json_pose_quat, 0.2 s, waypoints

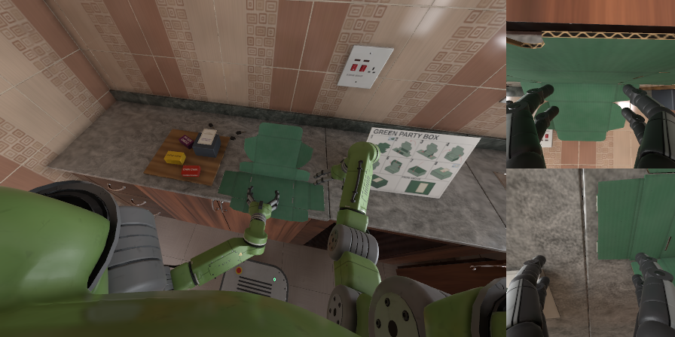R 557 -267 947, 10 4 -99, -2 100 4, 126, tips 18 -74 147, 18 74 147, -18 74 147, -18 -74 146. L 446 38 926, 91 2 -41, -2 100 0, 100, tips 21 54 147, 18 -62 146, -18 -58 147, -18 58 147. Base. Head 12 56. Camera 103 13 1644, 54 12 -83, 21 -98 0
{"right": {"position": [0.557, -0.267, 0.947], "rotation": [0.050, -0.008, 0.999, 0.018], "gripper": 0.126, "thumb": [0.018, -0.074, 0.147], "index": [0.018, 0.074, 0.147], "middle": [-0.018, 0.074, 0.147], "ring": [-0.018, -0.074, 0.146]}, "left": {"position": [0.446, 0.038, 0.926], "rotation": [0.542, -0.007, 0.840, 0.005], "gripper": 0.100, "thumb": [0.021, 0.054, 0.147], "index": [0.018, -0.062, 0.146], "middle": [-0.018, -0.058, 0.147], "ring": [-0.018, 0.058, 0.147]}, "base": [0.000, 0.000, 0.000], "head": [0.210, 0.979]}

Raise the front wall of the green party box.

{"right": {"position": [0.527, -0.138, 0.938], "rotation": [0.033, -0.009, 0.999, 0.013], "thumb": [0.018, -0.073, 0.147]}, "left": {"position": [0.352, 0.045, 0.923], "rotation": [0.491, -0.008, 0.871, 0.006], "gripper": 0.099, "thumb": [0.020, 0.057, 0.147], "index": [0.018, -0.058, 0.147], "middle": [-0.018, -0.058, 0.146], "ring": [-0.018, 0.058, 0.146]}, "head": [0.208, 0.979]}
